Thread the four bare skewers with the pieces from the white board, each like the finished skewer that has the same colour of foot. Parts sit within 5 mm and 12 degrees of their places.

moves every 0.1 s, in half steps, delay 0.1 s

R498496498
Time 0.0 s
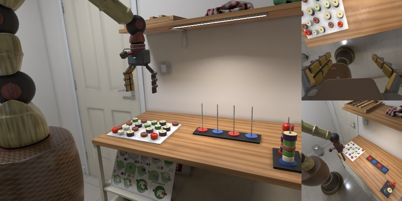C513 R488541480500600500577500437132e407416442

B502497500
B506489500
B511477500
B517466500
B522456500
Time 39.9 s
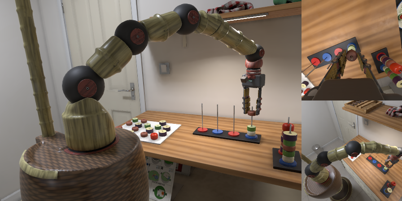C513 R620582508499600500565500424040e534472461

R496550498
R496528498
R496512498
R496502500500500498508
R496500500
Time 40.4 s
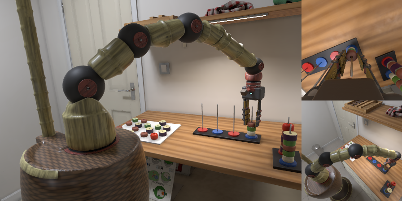C513 R620595508500600500565500424040e536479462

R496500500500500500500
hold
hold
hold
R496494498
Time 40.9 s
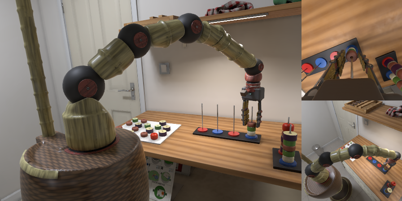C513 R620595508500600500565500424048e536479463

hold
hold
hold
R498476500
R496452500
R496418500
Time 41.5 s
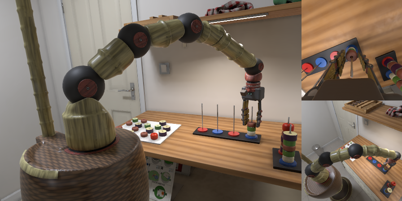C513 R620594508500600500565500424048e536478462

R494398498
R496384498
R492384500
R472394511
R445412521500504502500
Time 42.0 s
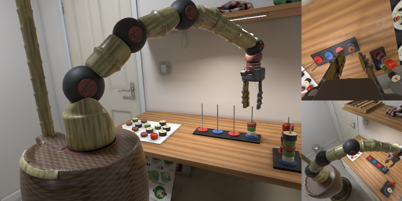C513 R620569508500600501565500424048e531465460

R415442534500506500500
R397470541498506500500
R389494545498506502500
R393504545500508502500
R395514543500508502500
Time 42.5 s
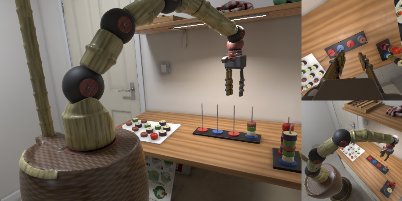C513 R599556517500600500561500421048e516450462

R393518543500508500500
R393522543500508500500
R393526543502510502500
R397530543502510502500
R399536541500510502500
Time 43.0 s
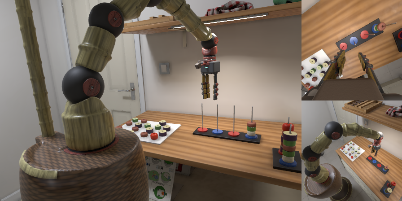C513 R572562529501600500555500416048e502443466

R399538541500508502500
R401540541502508502500
R401540541502510502500
R399540539500510502500
R401538539500510500500
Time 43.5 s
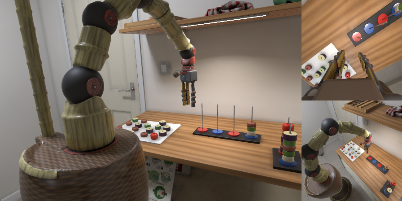C513 R545574541500600500547500412048e492442473

R401538539502508500500
R401540539502508502500
R403540538502508502500
R405544536502508502500
R407548536502506502500
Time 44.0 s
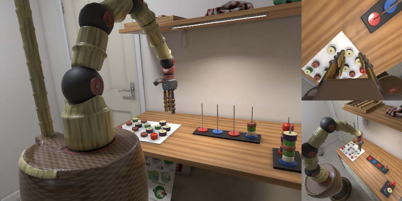C513 R519585553501600500540499408048e482446482

R421554532500506502500
R439556524500506500500
R464550513
R486536502
R500518496502500502500
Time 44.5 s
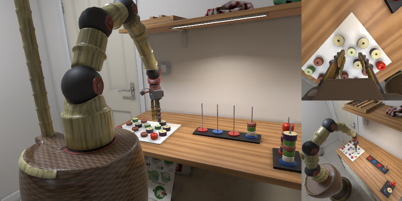C513 R501599561501600499535499406048e475454492

hold
hold
hold
hold
hold
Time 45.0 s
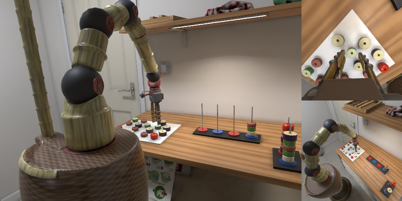C513 R501602561500600500535500406048e476455493

R502496498
R504496496
hold
hold
hold
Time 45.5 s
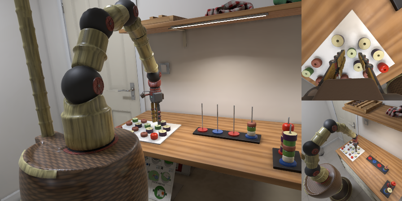C513 R501602560500600500535500406048e476455493

R502514498
R502530498502500500492
R502538496
R502530498
R500516496
